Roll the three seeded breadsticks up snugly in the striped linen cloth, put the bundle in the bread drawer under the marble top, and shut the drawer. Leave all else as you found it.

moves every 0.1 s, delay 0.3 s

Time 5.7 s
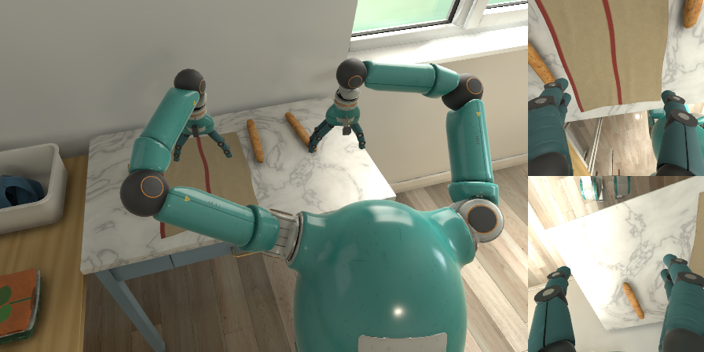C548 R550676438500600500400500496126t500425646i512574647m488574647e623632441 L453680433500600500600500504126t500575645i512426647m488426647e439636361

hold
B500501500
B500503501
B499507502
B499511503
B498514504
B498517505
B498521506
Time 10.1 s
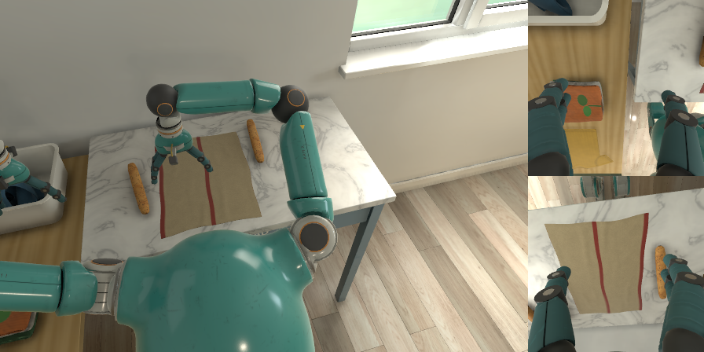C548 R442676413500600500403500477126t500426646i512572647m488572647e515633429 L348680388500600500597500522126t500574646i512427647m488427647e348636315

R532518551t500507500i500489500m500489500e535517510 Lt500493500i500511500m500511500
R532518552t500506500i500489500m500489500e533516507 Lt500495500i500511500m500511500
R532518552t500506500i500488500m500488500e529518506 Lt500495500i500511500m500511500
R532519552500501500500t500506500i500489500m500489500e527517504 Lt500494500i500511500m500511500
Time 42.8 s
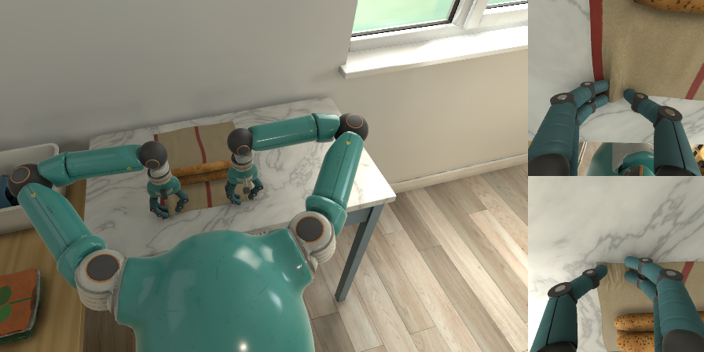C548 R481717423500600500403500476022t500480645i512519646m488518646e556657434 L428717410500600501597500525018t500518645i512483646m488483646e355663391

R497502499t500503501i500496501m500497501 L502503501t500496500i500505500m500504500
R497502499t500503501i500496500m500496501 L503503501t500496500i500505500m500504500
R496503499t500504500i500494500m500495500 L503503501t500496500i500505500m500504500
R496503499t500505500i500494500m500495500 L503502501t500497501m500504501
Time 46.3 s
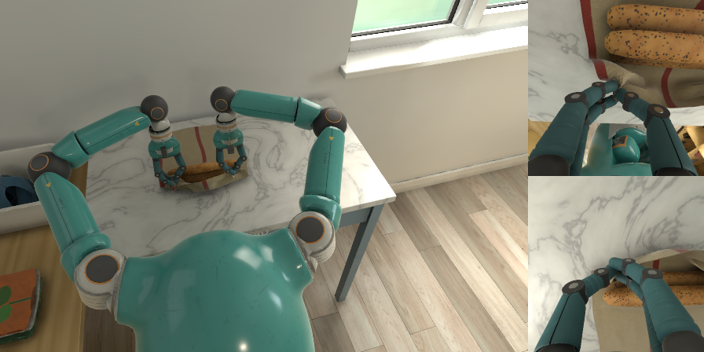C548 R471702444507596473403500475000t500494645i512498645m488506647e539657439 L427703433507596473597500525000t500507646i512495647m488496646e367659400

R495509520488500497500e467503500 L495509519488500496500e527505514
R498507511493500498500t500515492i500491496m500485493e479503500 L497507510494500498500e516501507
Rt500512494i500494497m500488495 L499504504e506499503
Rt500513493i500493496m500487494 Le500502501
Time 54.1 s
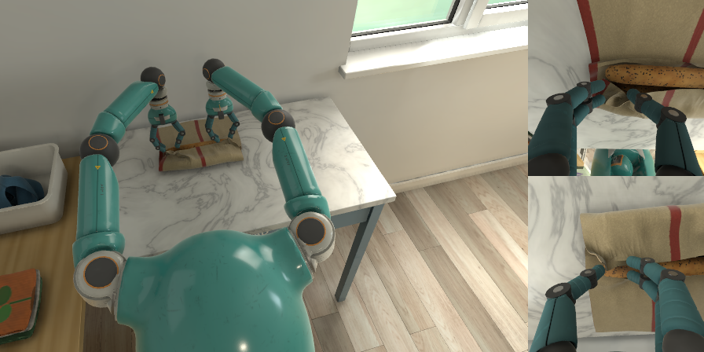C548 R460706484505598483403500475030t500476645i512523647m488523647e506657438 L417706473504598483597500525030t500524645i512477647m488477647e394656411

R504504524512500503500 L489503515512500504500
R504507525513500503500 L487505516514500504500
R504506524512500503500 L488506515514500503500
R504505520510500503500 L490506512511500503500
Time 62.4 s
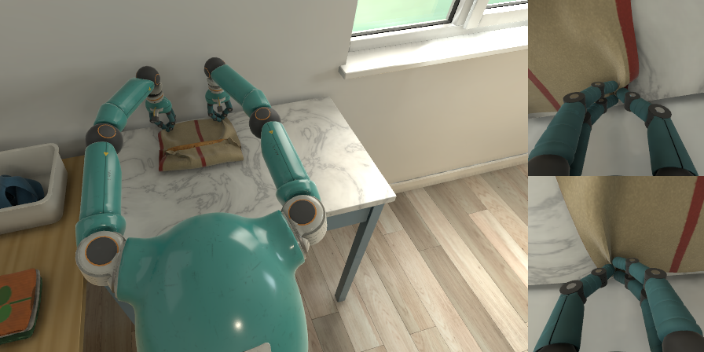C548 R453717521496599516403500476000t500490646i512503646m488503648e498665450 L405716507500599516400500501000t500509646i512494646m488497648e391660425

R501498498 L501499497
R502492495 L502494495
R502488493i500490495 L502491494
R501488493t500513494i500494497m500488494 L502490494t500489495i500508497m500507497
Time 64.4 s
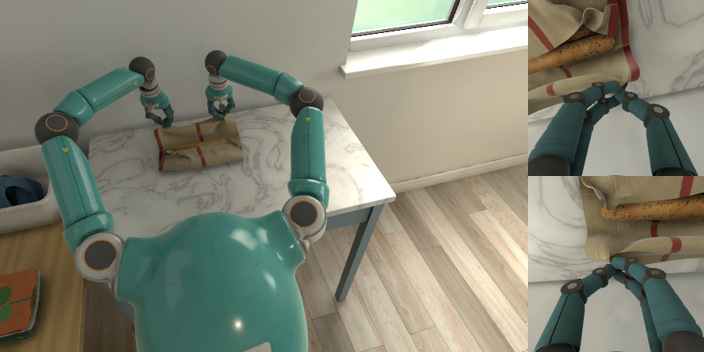C548 R459694496494597524403500475000t500491646i512502646m488503648e530647449 L412694483502598520400500510000t500506645i512495646m488501646e372638408

R509506463503500501500t500511495i500495498m500490495e522493492 L509505465501504500500
R508509468502500501500t500509496i500497498m500491496e518497494 L507509470501504499500
R506511474502500501500 L506511475501503499500
R506513478 L505513479501502500500
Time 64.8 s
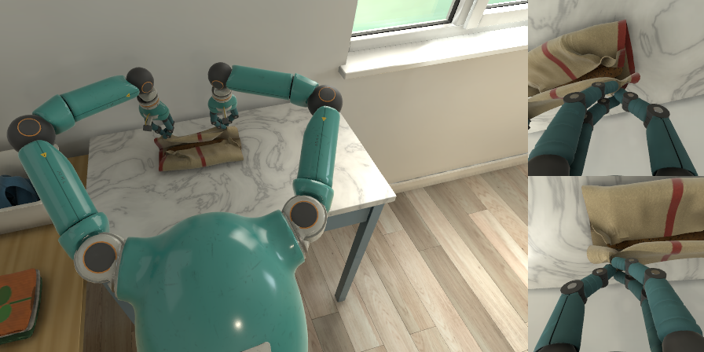C548 R463694480493595529403500475000t500491646i512502646m488504648e541643445 L416694467503597522401499516000t500506645i512495646m488501646e364633399

R506514479501500500500 L505513480501502500500
R505513481502500500500 L505513482500503500500
R504512483 L504511485500502500500
R502507490 L502507491500501500500
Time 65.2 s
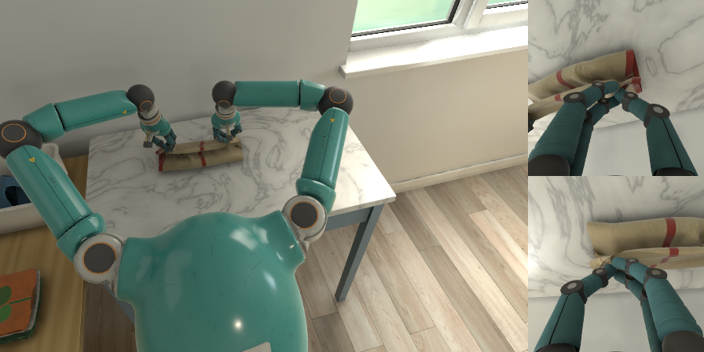C548 R466699470492594532403500475000t500491646i512503645m488504648e546644444 L419700457504597524402500520000t500506645i512495646m488501646e359633395

R501503497
hold
R500500500
hold
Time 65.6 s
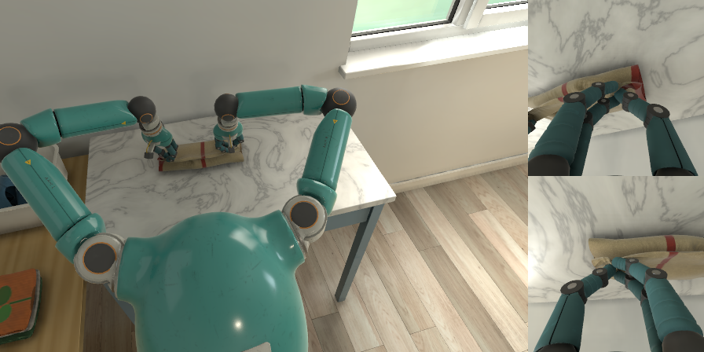C548 R467702465492594534403500475000t500491646i512503645m488504648e547644444 L420703453505597524402500522000t500506645i512495646m488501646e358634394

R500500499 L500501499
R501503495 L501503494
R503505490501500501500 L502505490501501500500
R503506487 L503506488
R503506487501500500500 L503506487e494507499
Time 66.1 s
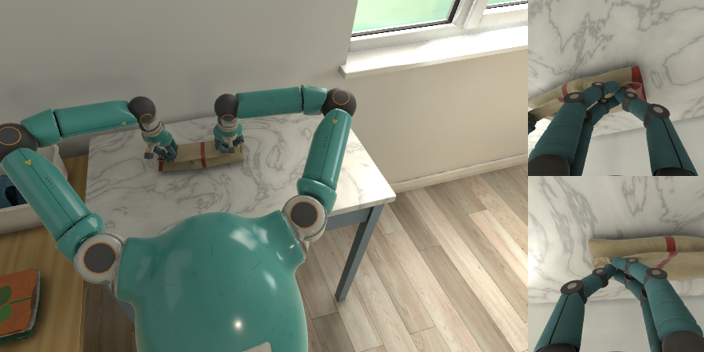C548 R467703464492594533403500475000t500491646i512503645m488504648e548645444 L420703452505597524402500522000t500506645i512495646m488501646e358634394

R503506487e502497498 L503506487500501500500
R503505488501500500500 L502506489
R502503493 L502503493
hold
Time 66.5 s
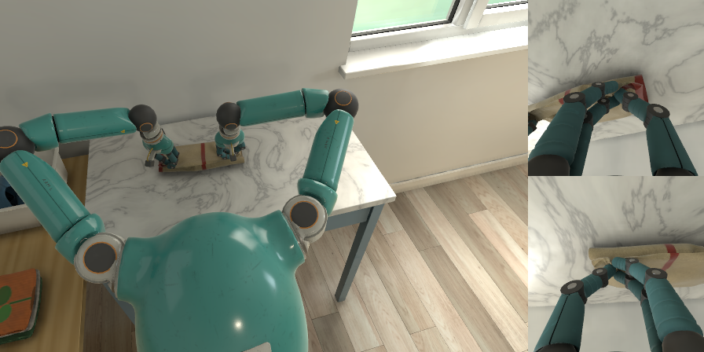C548 R469705459491593535403500475000t500491646i512503645m488504648e549644443 L421706446506597525403500523000t500506645i512495646m488501646e356636393

R501501500
hold
hold
hold
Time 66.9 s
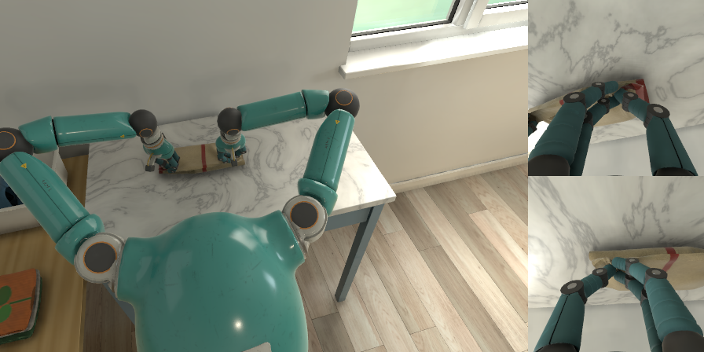C548 R469706457491593536403500475000t500491646i512503645m488504648e549644443 L422707445506597525403500524000t500506645i512495646m488501646e355636393

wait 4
R498489504499500500500 L499489504500499500500
R497478508498500499500 L498479508499498500500
R497473512497500499500 L498473511498497500500
R496473515496500499500 L497473514498496500500
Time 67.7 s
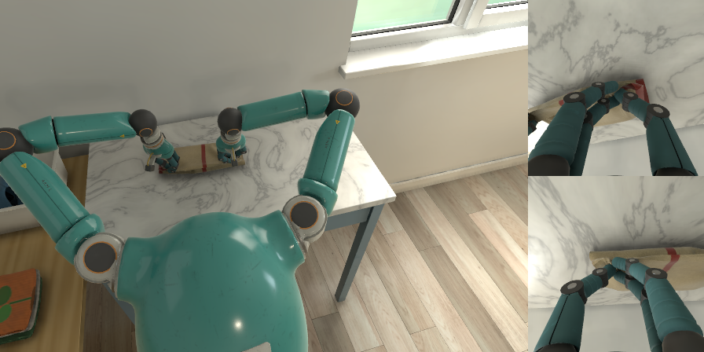C548 R469705457491593535403500475000t500491646i512503645m488504648e549644443 L421705445506597525403500523000t500506645i512495646m488501646e355636392

R495474519496500499500 L496474518498496500500e506499507
R494476522497500499500 L495477520498496501500e507502510
R494480522497500499500 L494481521498496501500
R495483521497500499500 L495484520498496500500
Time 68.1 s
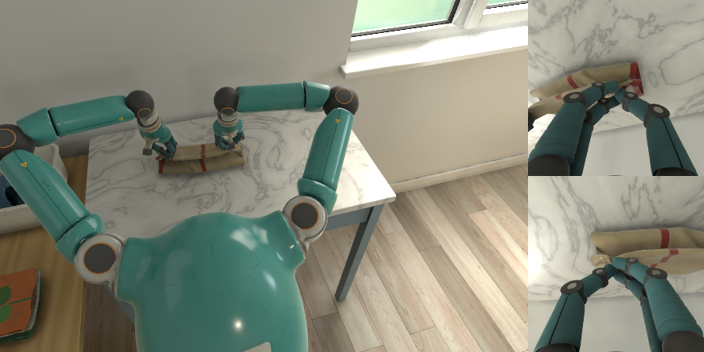C548 R468693464493595530403500475000t500491646i512503645m488504648e547641442 L420693452504597522402500518000t500506645i512495646m488501646e358634394

R495485520497500500500 L495485519499496500500
R496486519497500499500e488495501 L496486518499496500500
R497487512 L498487511
R499487504 L499487504
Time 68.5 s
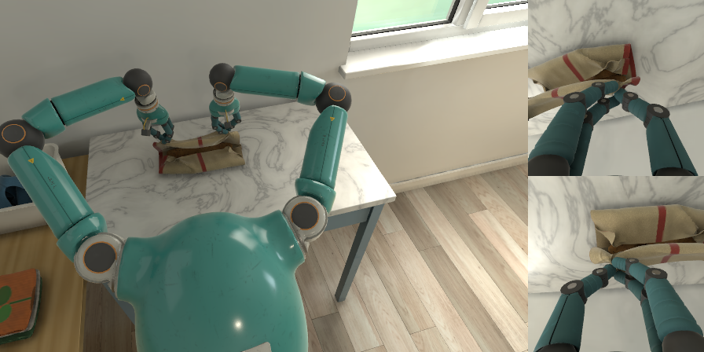C548 R465685473494597525403500475000t500491646i512503645m488504648e542640443 L418686460502598520401500512000t500506645i512495646m488501646e362634398

R500488497 L500488497
R502490493501500501500 L502490493
R503494490502500501500 L502493490501501500500
R503496489 L502496490501502500500
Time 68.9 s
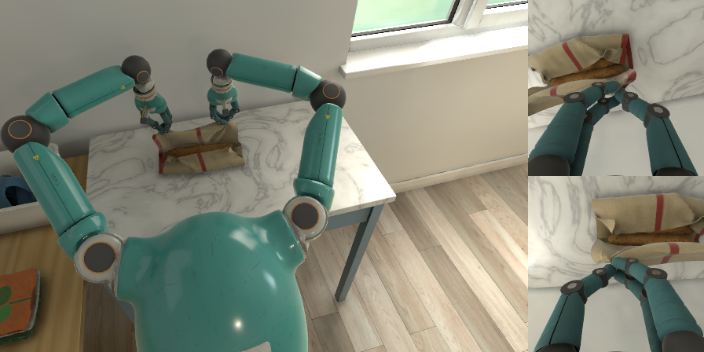C548 R464680475495597523403501475000t500491646i512503645m488504648e539638443 L417680463502598519400500510000t500506645i512495646m488501646e364632399

L502498493
R500499498
hold
R500500500
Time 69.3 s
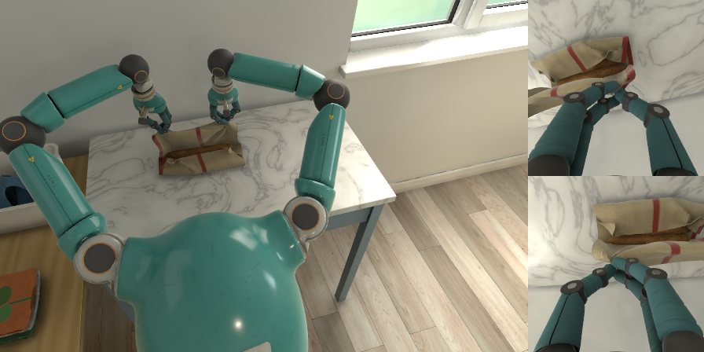C548 R465678471494597525403500475000t500491646i512503645m488504648e542636442 L418678459502598521401500511000t500506645i512495646m488501646e363631396

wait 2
R501496498 L500496498
R501492497 L501492497
R501490496501500500500 L501490496500501500500e499502501
R501491496 L501491496e498505502
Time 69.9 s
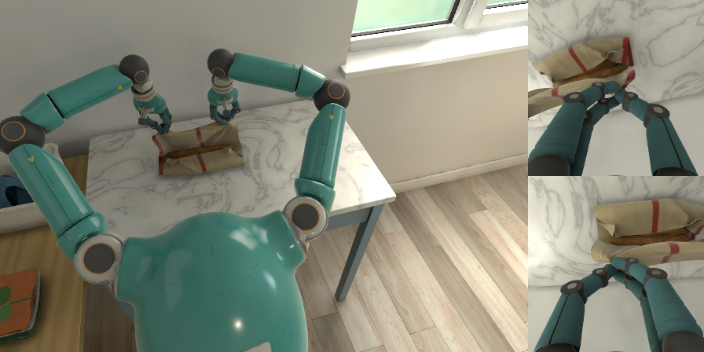C548 R466677471494597525403500475000t500491646i512503645m488504648e542636441 L418678459502598520401500512000t500506645i512495646m488501646e363631396

R501492497 L500492497
R501492497 L500491497
R500494497 L501494497
hold
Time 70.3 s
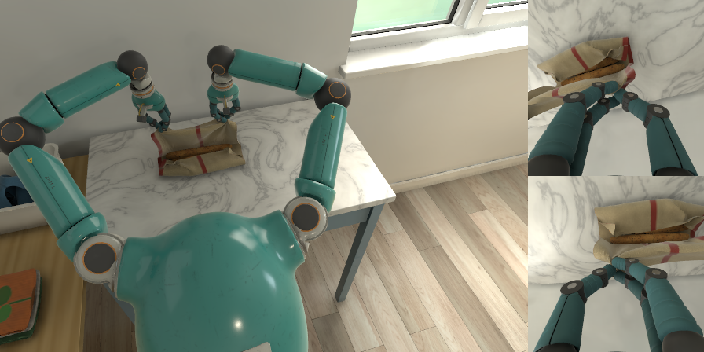C548 R466673470494597525403500475000t500491646i512503645m488504648e542635440 L419674457502598520401500512000t500506645i512495646m488501646e363631397

R500500500 L500500500
hold
hold
hold
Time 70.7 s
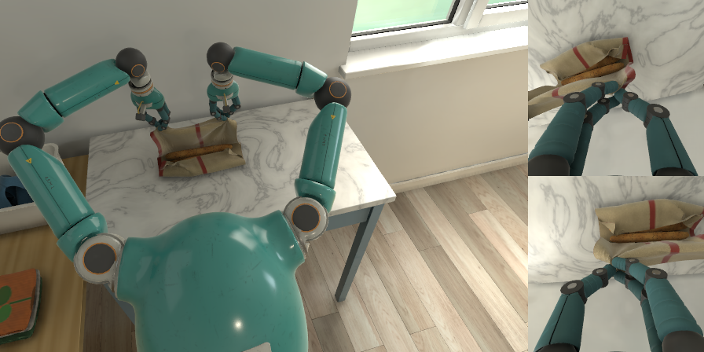C548 R466672469494596526403500475000t500491646i512503645m488504648e541634440 L419672457502598520401500512000t500506645i512495646m488501646e363631396

R501498495501500500500 L501498495501501500500
R502496491 L502496491
R503494488 L503494488
R503496488e506495495 L503495488500501500500
R504498487501500501500e507495494 L503498487
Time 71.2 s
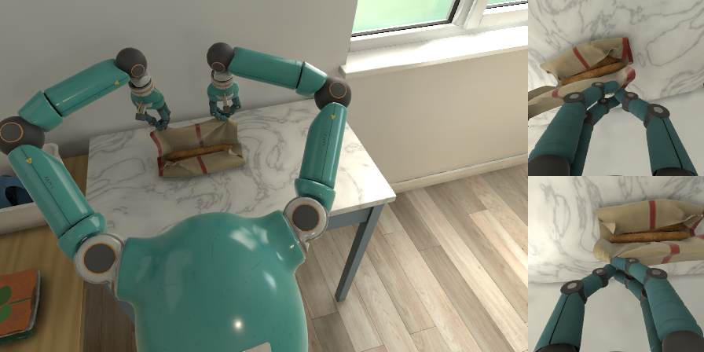C548 R466671468494596526403501475000t500491646i512503645m488504648e542634440 L419672456502598521401500513000t500506645i512495646m488501646e362630395

R504500486 L503501486500501500500
R504502485501500500500 L504502485e493506499
R503503485 L504502485500501500500e493507500
R503505485 L503505486500501500500e494503497
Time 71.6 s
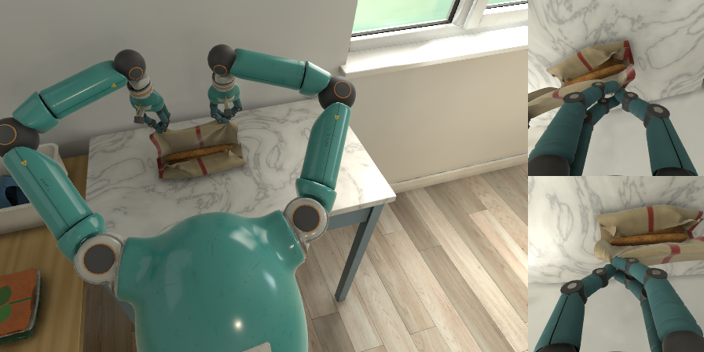C548 R468670462493596527403500475000t500491646i512503645m488504648e545632438 L420670450503598521401500514000t500506645i512495646m488501646e361630393

R504506485500500500500 L504506486500501500500
R504507485501500500500 L504507485500501500500
R504508486 L504508486500501500500
R504508487 L503508487
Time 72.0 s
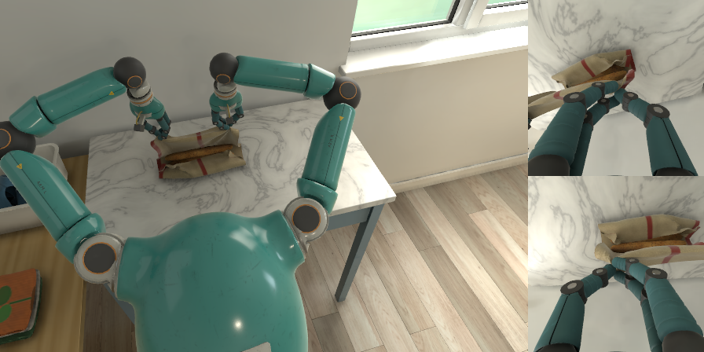C548 R469672456493596528403500475000t500491646i512503645m488504648e548631436 L422672444503598522401499516000t500506645i512495646m488501646e358631392

R503508488 L503508488500501500500
R502505492500500501500 L502505492
hold
R500500500500500500500
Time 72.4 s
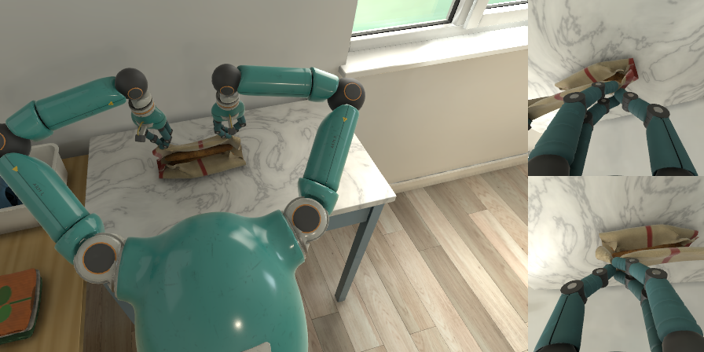C548 R471675450493595529403501475000t500491646i512503645m488504648e550632436 L424675438503598522401499517000t500506645i512495646m488501646e356632390

hold
hold
hold
R502503494499500500500 L502503494500501500500
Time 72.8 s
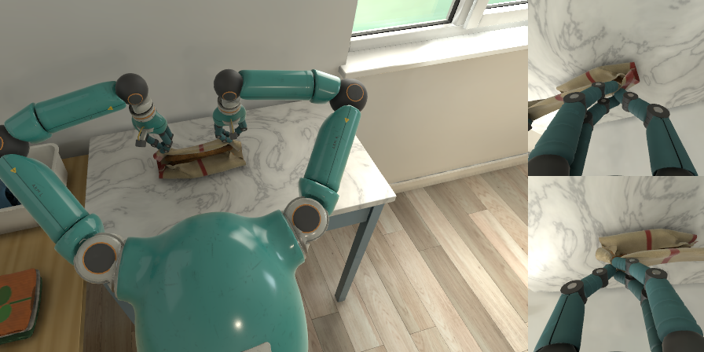C548 R471676449492595530403500475000t500491646i512503645m488504648e550632436 L424676436503597522402500517000t500506645i512495646m488501646e356632390

R503507488498500499500 L503507488500502500500
R504508485497500499500 L504508485500503500500
R504508485497500499500 L504509485500503500500
R504511484 L504511485500503500500
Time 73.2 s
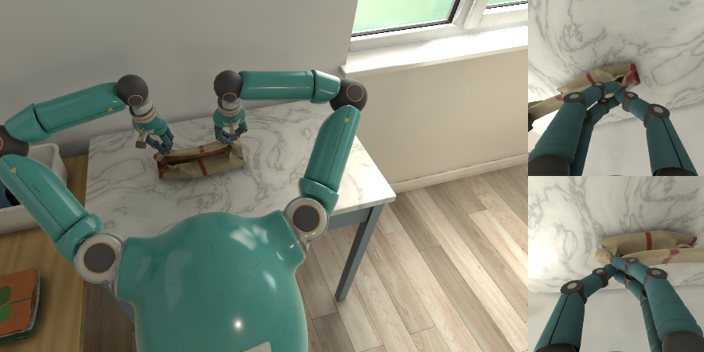C548 R472677446493596528403500475000t500491646i512503645m488504648e551632436 L425678434504598522402499519000t500506645i512495646m488501646e355632389

R504514484498500500500 L504514485500503500500
R504518484e504501498 L504517484500503500500
R504520485 L504519484500503500500
R504522485 L504522486500503499500e496503498
